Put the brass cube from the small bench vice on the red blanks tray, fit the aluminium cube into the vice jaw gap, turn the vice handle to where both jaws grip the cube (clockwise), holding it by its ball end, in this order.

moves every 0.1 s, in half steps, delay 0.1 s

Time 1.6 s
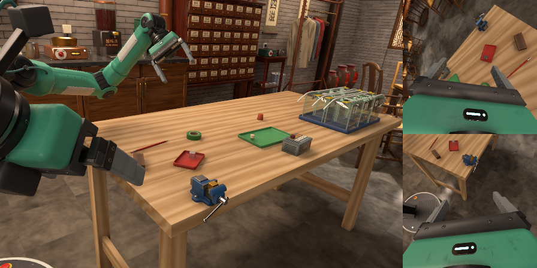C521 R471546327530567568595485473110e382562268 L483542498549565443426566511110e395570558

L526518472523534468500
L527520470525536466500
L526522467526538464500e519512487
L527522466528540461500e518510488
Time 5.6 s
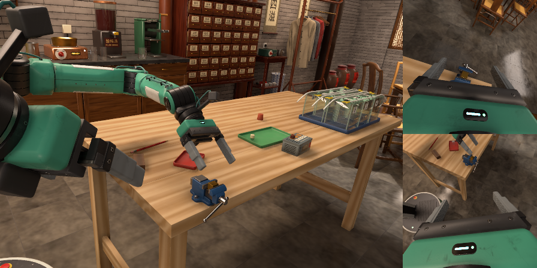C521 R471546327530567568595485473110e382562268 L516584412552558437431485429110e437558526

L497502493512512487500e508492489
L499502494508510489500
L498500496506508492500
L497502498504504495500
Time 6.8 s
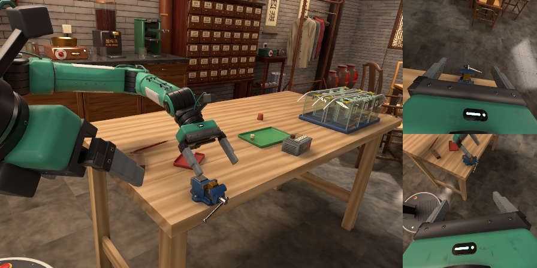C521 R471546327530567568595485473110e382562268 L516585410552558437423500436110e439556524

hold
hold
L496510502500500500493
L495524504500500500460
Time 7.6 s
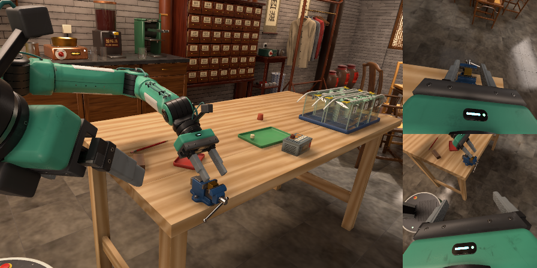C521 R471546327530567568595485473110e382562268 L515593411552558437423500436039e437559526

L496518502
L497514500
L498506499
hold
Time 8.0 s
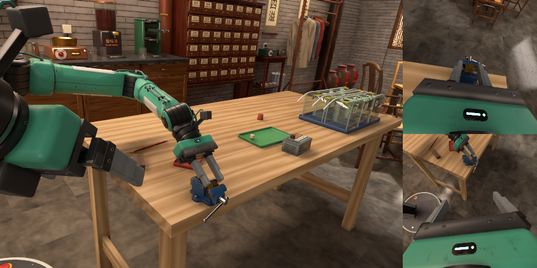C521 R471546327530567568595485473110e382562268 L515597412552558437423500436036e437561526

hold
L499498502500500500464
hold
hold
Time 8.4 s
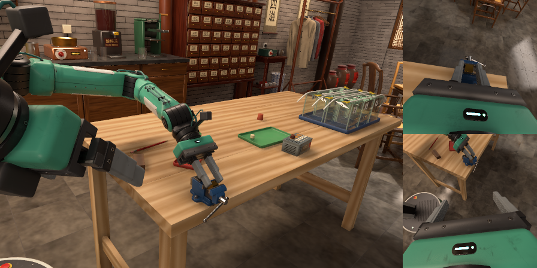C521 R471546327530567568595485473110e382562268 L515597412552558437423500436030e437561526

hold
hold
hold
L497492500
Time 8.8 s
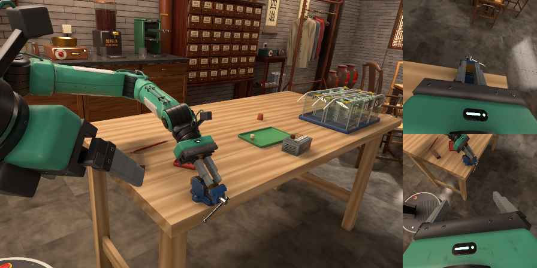C521 R471546327530567568595485473110e382562268 L515597412552558437423500436019e437561526

L497484500
L498474499
L498468499
L497462500e505482496
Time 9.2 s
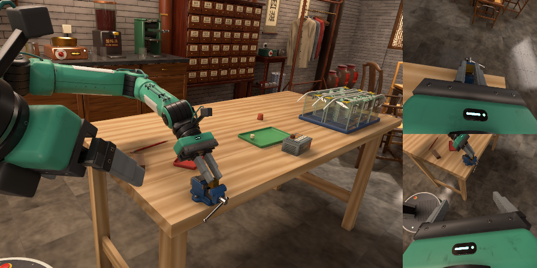C521 R471546327530567568595485473110e382562268 L515594412552558437423500436019e437560526

L496460505500498500500e503480500
L492462521500490500500e493484513
L484470543500482500500e482492524
L478482568500474500500e468498541
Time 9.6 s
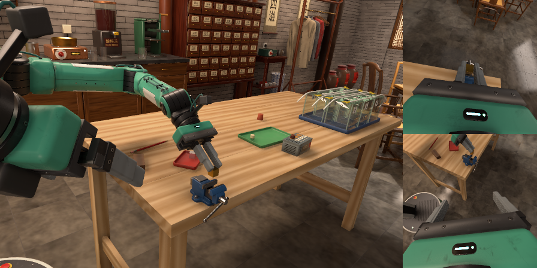C521 R471546327530567568595485473110e382562268 L514587415555558440426500432019e436557527

L472492586500468500500e458496551
L469500594500466500500
L469502594500466500500
L469504594500464500500
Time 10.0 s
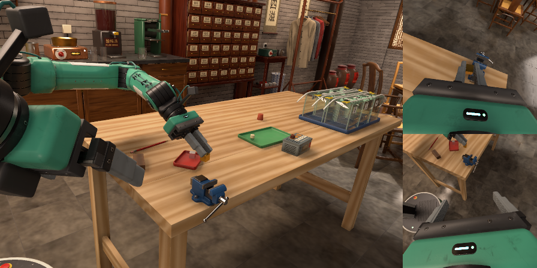C521 R471546327530567568595485473110e382562268 L509585431566558452441500419019e427556539

L469506594500464500500
L469512594502466501500
L472518591502466501500
L475536578500466500500
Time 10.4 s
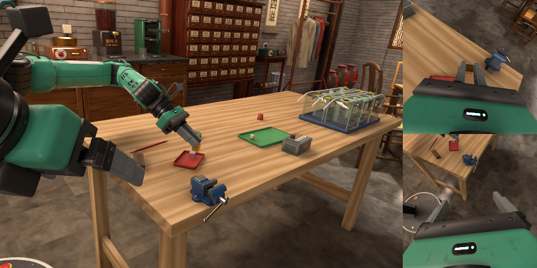C521 R471546327530567568595485473110e382562268 L503587451576558471464500407019e416555549

L481550560501470498500
L488552533503480500500
L495544511
L497530500
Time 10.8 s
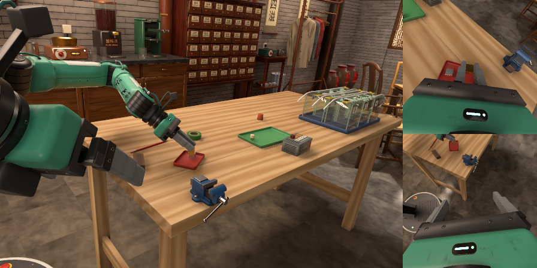C521 R471546327530567568595485473110e382562268 L499597464581558488485500401019e410557553

L497514500
hold
hold
hold
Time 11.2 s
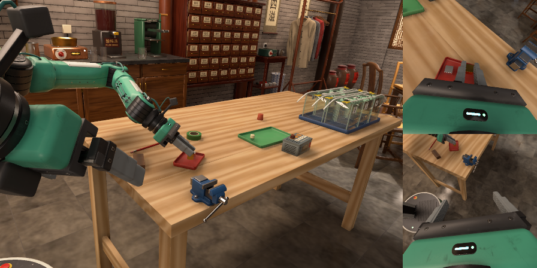C521 R471546327530567568595485473110e382562268 L499601464581558488485501401019e410558552

hold
hold
L498500499
L497504498
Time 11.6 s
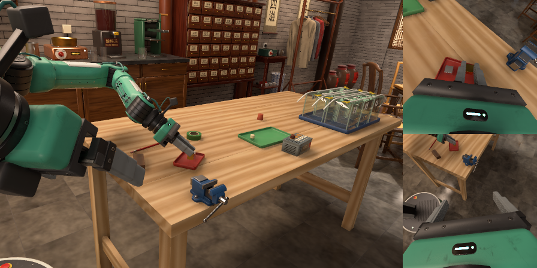C521 R471546327530567568595485473110e382562268 L499601464581558488485501401019e410558552

L497506498
L496508499
L496508499
L496508499
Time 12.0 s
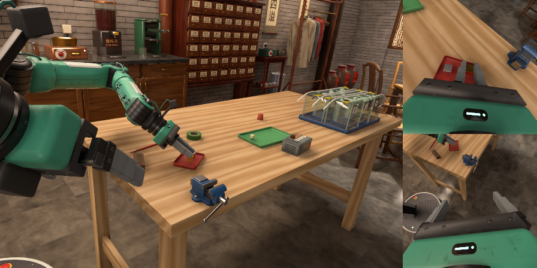C521 R471546327530567568595485473110e382562268 L499603464581558488485501401019e410559552

L497508498
L498508499
L498508499
L497508500
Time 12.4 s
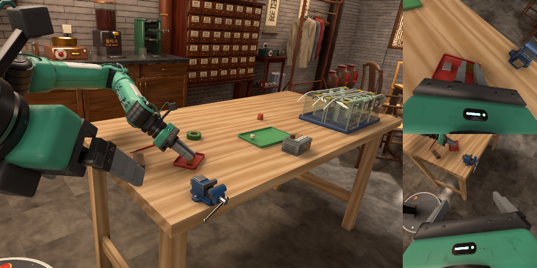C521 R471546327530567568595485473110e382562268 L499605464581558488485501401019e410560552

L497508500
L497508500
L497498500500500500515
hold
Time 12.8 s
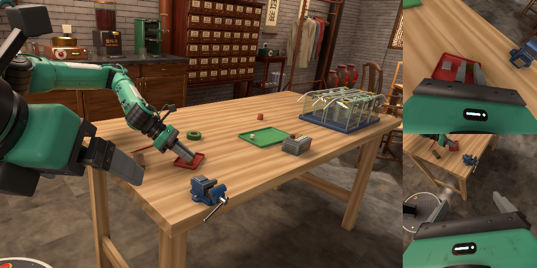C521 R471545327530567568595485473110e382562268 L498606464581557488485500401019e410560552

hold
hold
L498496499
hold
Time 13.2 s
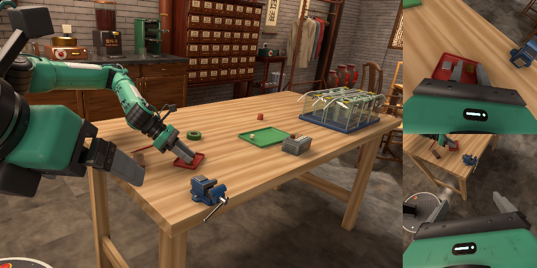C521 R471546327530567568595485473110e382562268 L498606464581558488485500401034e410560552

L498494499
L497480500
L499466509500500500514
L503466537
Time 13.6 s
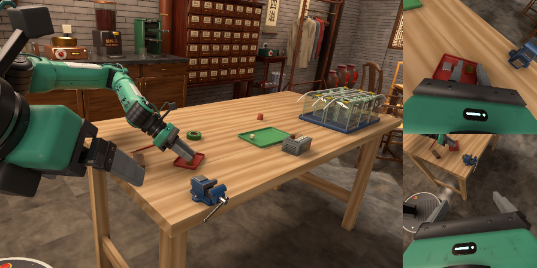C521 R471546327530567568595485473110e382562268 L498603464581558488485500401036e410560552

L508478560
L507490562
L506498546
L502502524
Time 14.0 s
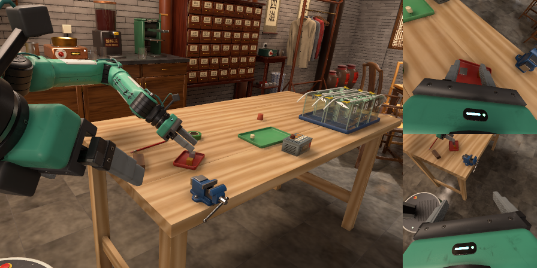C521 R471546327530567568595485473110e382562268 L500600475581558488485500401048e403556557

L500500510
hold
hold
L497500500500500500496
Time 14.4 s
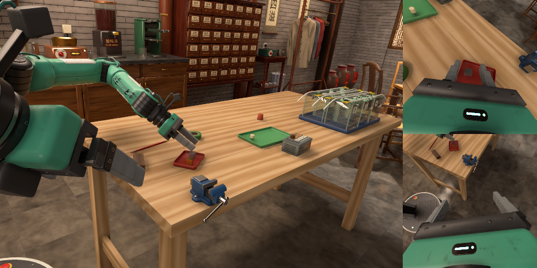C521 R471546327530567568595485473110e382562268 L501600477581558488485500401048e401555558

L497508500
L497516500500500500494
L497518500
L497518500
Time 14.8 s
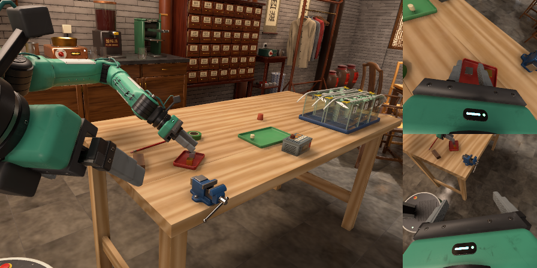C521 R471546327530567568595485473110e382562268 L500603478580558488485500401038e401555558

L498514499
L498512499
L498508499
L498502499500500500497
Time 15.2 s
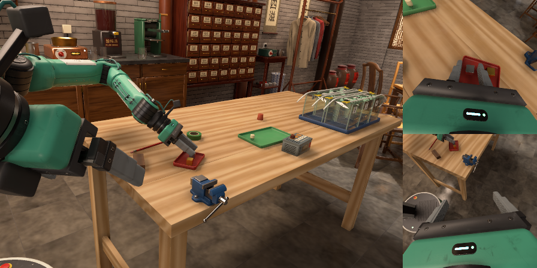C521 R471546327530567568595485473110e382562268 L500606478580558488485500401038e401556558

hold
L497496500500500500465
hold
hold
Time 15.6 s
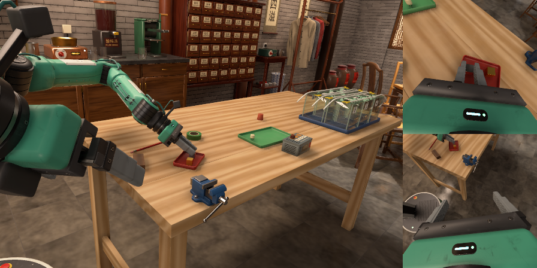C521 R471546327530567568595485473110e382562268 L500607478580558488485500401019e401556558

hold
hold
hold
L498488499
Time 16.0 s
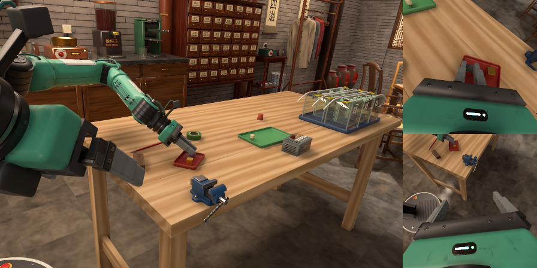C521 R471546327530567568595485473110e382562268 L500606478580558488485500401019e401556558

L498476499
L498464499
L498454499
L499442492500508500500
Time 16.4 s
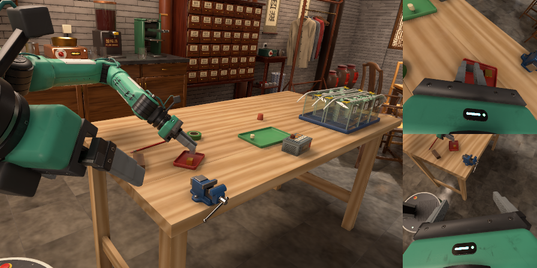C521 R471546327530567568595485473110e382562268 L500601477580558488485500401019e401555558

L502434480502518501500
L508438454500524503500
L516448427500528503500
L520468408500530503500
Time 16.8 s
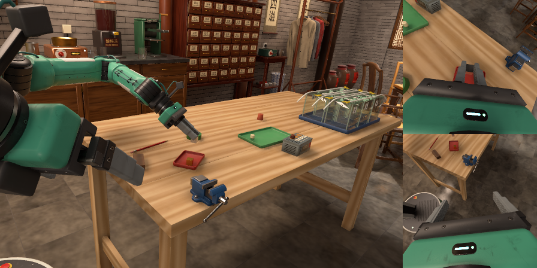C521 R471545327530567568595485473110e382562268 L502589471577560477472500404019e402553558

L523486400500532503500e569506456
L522494398502532501500
L519496398502530501500
L518498400500530503500
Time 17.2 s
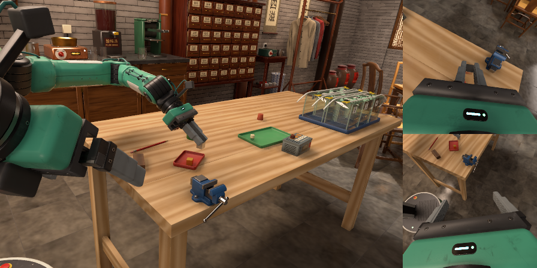C521 R471546327530567568595485473110e382562268 L507586452570561463453501412019e415554549

L519496398500530503500
L518498400502530504500
L520498401503530502500
L520502408502526501500
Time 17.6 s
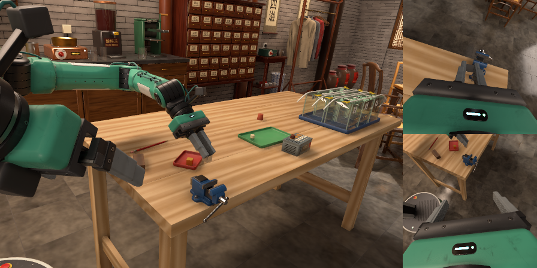C521 R471546327530567568595485473110e382562268 L512586427556564448432500427019e429556537

L514508419499522502500
L510516445
L505520469500504500500e518506471
L501516488
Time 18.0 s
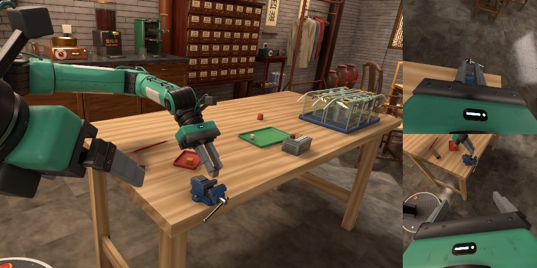C521 R471546327530567568595485473110e382562268 L515589412549565442423500436019e438558525

L498508496
hold
hold
hold
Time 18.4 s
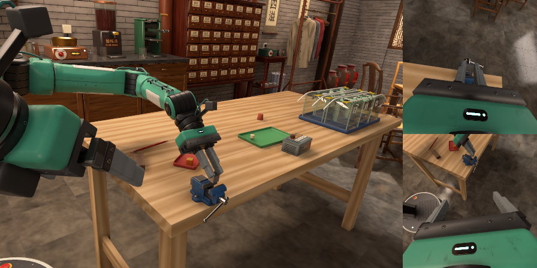C521 R471546327530567568595485473110e382562268 L515591411548565441423500436019e439558523

L498500503506500505500
L495506506516500512500
L494510505519500514500
L495510504513500509500
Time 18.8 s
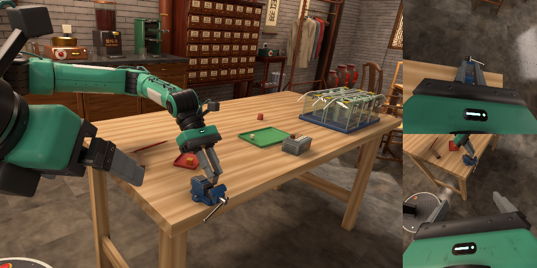C521 R471546327530567568595485473110e382562268 L515592412546570445423500436019e440557522

L497508500
L500504500
L501500498497498498500
L500500500494498495500
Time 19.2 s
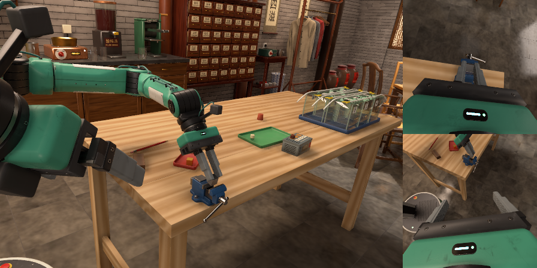C521 R471546327530567568595485473110e382562268 L515594412543575449423500436019e442556520

L499500502491500491500
L497502500488500489500
L496504502487500488500
L496506502485500489500
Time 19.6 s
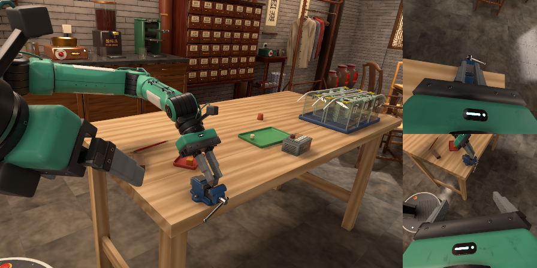C521 R471546327530567568595485473110e382562268 L515594412548568444424501435019e440558522

L495510504489500492500
L495514504492500494500
L495518504495500496500
L500500500
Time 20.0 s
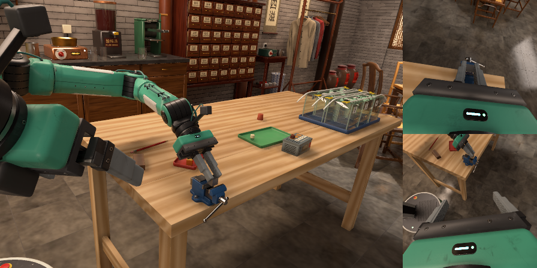C521 R471546327530567568595485473110e382562268 L515594412553558438424501435019e437562526

L499500502
hold
hold
hold
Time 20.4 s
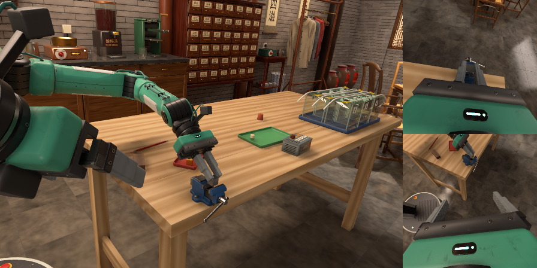C521 R471546327530567568595485473110e382562268 L515594412552559438424500436019e436562526

L497500500500500500500
hold
L497500500505502504500
L497498498513502512500
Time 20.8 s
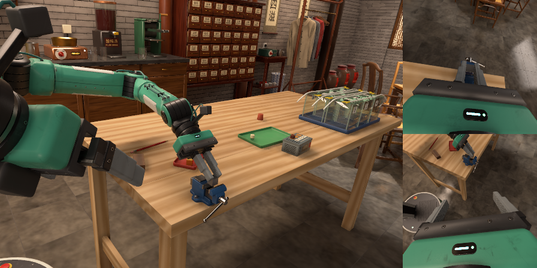C521 R471546327530567568595485473110e382562268 L515594413552559438423500436019e436562526

L499500494520502517500
L502502494522500518500
L501502496517500515500
L500500497
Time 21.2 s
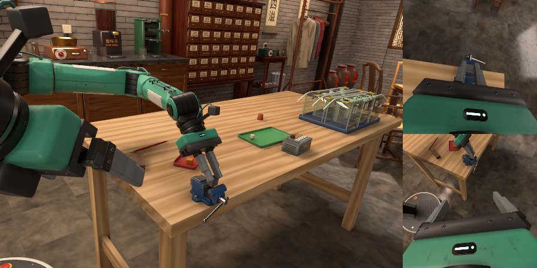C521 R471546327530567568595485473110e382562268 L515595412544573447423500436019e440558521

L500500500498500499500
L500500500495500494500
L499502502491500491500
L499504502489500492500
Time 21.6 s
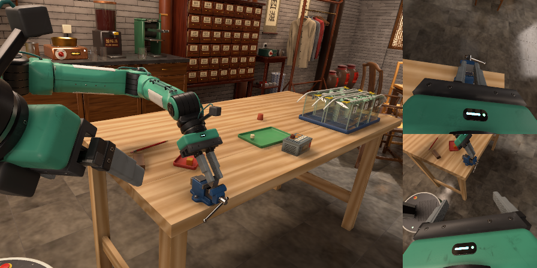C521 R471546327530567568595485473110e382562268 L515595411544572447423500437019e441558520

L498508503487500491500
L498512503488500489500
L498516503489500492500
L496522502492500494500
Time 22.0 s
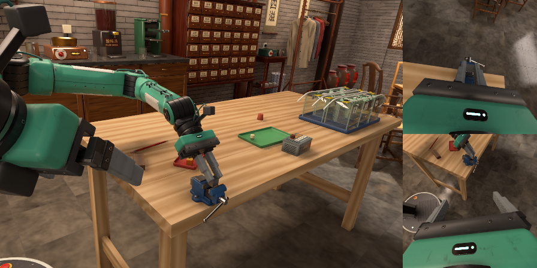C521 R471545327530567568595485473110e382562268 L515594412549563440423500437019e438561524

L501500498503500502500
hold
hold
L497496500498500499500
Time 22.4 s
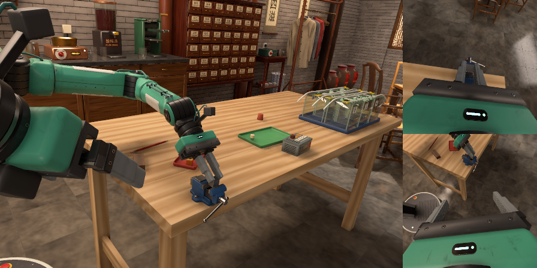C521 R471546327530567568595486473110e382562268 L516595411550563440423500436019e438561524

hold
hold
L497498498497500498500
L497500498495498496500
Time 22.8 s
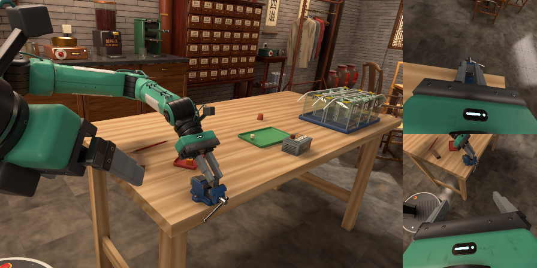C521 R471546327530567568595485473110e382562268 L515594411550562439423500436019e438561524

L497504500494498495500
L497506500494500495500
L497508500495500496500
L499506502
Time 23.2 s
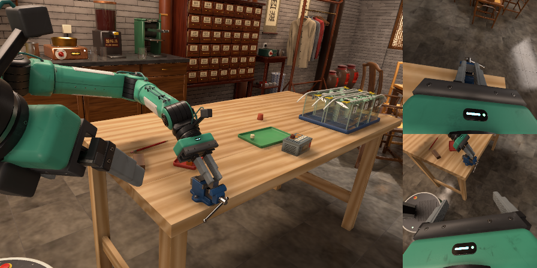C521 R471546327530567568595485473110e382562268 L515596411552557437423500436019e437563525

L499506502
L499506502
L498506499
hold
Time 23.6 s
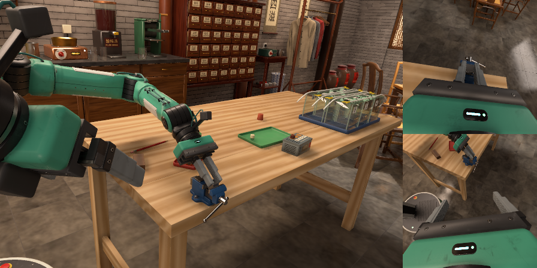C521 R471546327530567568595485473110e382562268 L515597411553557437423500436019e436564526

hold
hold
R502508511502502501500 L497500500
R508518526502506501500 L497502500501500498517
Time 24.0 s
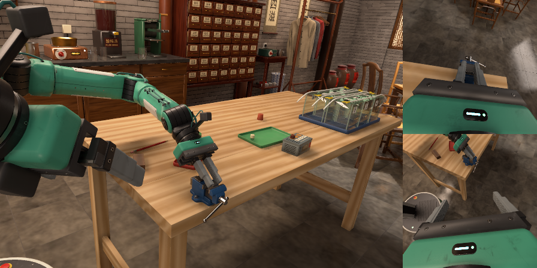C521 R471546327530567568595485472110e382562268 L515598411553557437423500436019e436564526

R516532543504510501500
R522542555506514502500
R526554566508516503500
R529558575508518503484 L499496502
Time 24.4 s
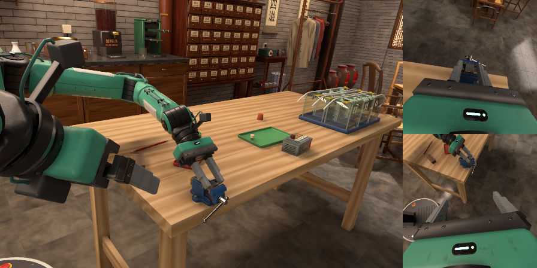C521 R475554337534565568593488464110e383566270 L515598411553557437423501436036e436565526

R530560578508520503500 L499484502
R529558575508518503479 L497470500
R531560574508518503500 L491452506
R531562574508518503486 L483440513
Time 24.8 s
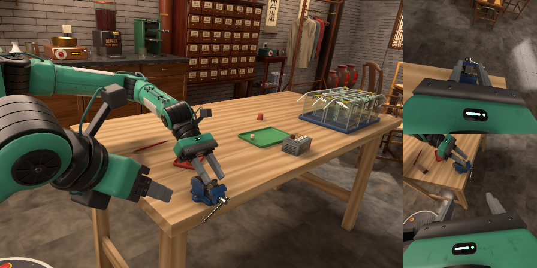C521 R482567354541562566587493452079e387574275 L515594412553557437423500436036e436563526

R531562574508520503500 L466434530
R533562571508520503485 L448438544
R536562570508518503500 L436448555
R538564567508518503486 L429460560
